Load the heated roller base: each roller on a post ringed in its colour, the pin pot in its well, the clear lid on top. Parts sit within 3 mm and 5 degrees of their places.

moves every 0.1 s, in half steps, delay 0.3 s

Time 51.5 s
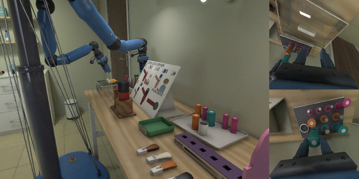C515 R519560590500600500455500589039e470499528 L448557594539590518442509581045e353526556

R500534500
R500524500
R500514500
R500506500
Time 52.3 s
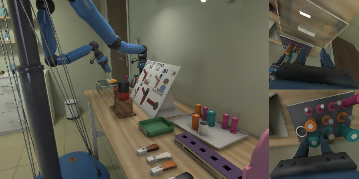C515 R519572590500600500455500589039e470498529 L448557594539590518442509581045e353526556

hold
hold
hold
hold
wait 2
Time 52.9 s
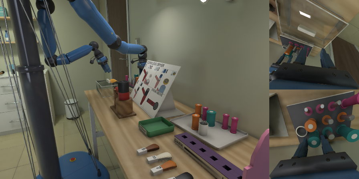C515 R520572590500600500455500589045e471498529 L448557594539590518442509581045e353526556

R484490493503500497500
R469480483504498496500
R453472477508494494500
R442464471513492493500
R432458464513490493500
R423454461514490491500
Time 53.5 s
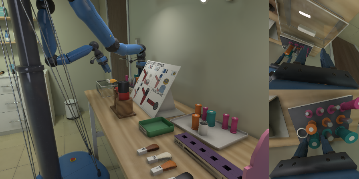C515 R516570589501600502454499589045e466504525 L448557594539591518442509581045e353526556

R422452460515490490500
R420452459514490491500
R423452461514490491500
R429456467511490491500
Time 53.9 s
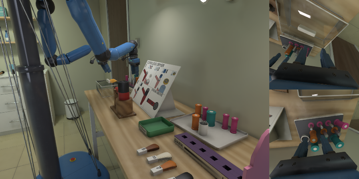C515 R502561582508599513448493585045e452517510 L448557594539590518442509581045e353526556

R443466472508492494500
R462476479
R480488489
R493496496
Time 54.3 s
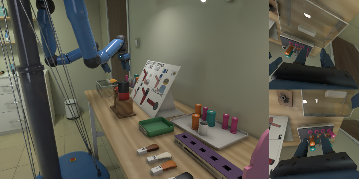C515 R487551574513596523442489581045e440524495 L448557594539590518442509581045e353526556

hold
hold
hold
B500498500
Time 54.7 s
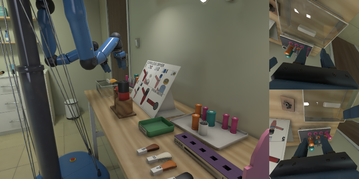C515 R480547570514596526440488579045e437525492 L448557594539590518442509581045e353526556

R500500500 B499494498
B498489496
B497484494
L503498494 B497479492
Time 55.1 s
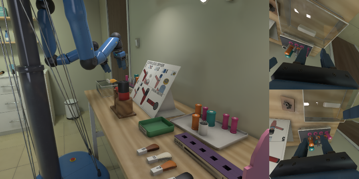C515 R480547570514596526440488579045e437525491 L448557594539590518442509581045e354526556

B496474491
B495470489
B495466487
B494462486
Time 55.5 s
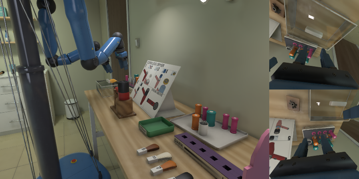C515 R484547563515596525441488580045e441525485 L453557587539590517443509582045e358526550

B493458485
B493454483
B493451482
B492449481
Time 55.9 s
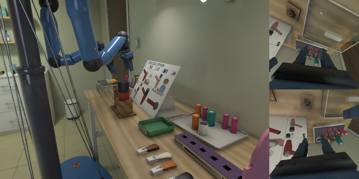C515 R495547546515596525444488582045e448525469 L465557571540590515446509584045e368526538

B491447481
B491446480
B491445480
B490444479
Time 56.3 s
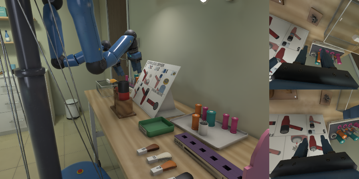C515 R507547524517596524448488585045e458525447 L478557551540590514450509586045e382526521

B490444479
B491444479
B491444480
B491446480
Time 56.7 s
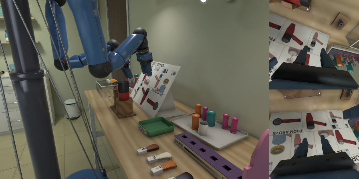C515 R523547491518596523454488588045e468525421 L496557520541590511457509590045e397526499

B492448481
B492450482
B492452483
B493455483
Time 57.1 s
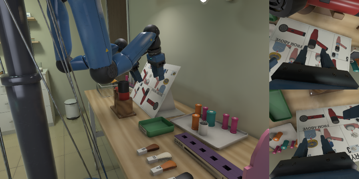C515 R536547461520596522460487591045e476525394 L511557491542591508463509592045e410526476

B494459485
B494463486
B494466488
B495471489
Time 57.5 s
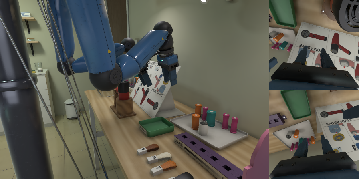C515 R545547434521596521465487593045e481525371 L521557465542590506468509594045e420526456

B496476491
B497480493
B498485495
B499490496
